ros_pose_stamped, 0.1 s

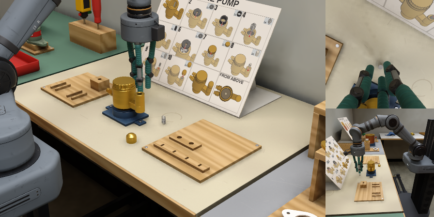R 563 162 50, 0 1 -100, 94 -34 0, 24. Camera -300 -847 633, 61 65 -44, 73 -69 -1
pose: {position: {x: 0.5626, y: 0.1619, z: 0.0498}, orientation: {x: -0.817, y: -0.576, z: -0.002, w: 0.002}}
gripper: {position: 0.0236}

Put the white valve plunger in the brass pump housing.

pose: {position: {x: 0.5629, y: 0.1611, z: 0.0332}, orientation: {x: -0.816, y: -0.577, z: -0.002, w: 0.001}}
gripper: {position: 0.0196}
